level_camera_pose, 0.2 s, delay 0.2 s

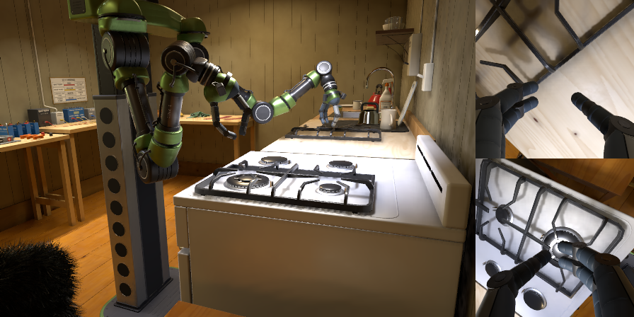R -6 131 886, 33 94 -3, -94 32 -14, 8, tips 0 -13 145, 12 12 146, -12 12 146. L 420 202 1589, -2 99 15, 38 14 -91, 43, tips 0 31 146, 12 -30 146, -12 -29 147. Base. Camera 1205, -1 22 97, 100 3 0
R499533471533594497406532486008t500500500i500500500m500500500 L605550647498599515538514409043t500500500i500500500m500500500 B500500500

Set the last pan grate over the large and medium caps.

R499533471533595497406532486009i500501501m500499500 L617553675494598517539518409043
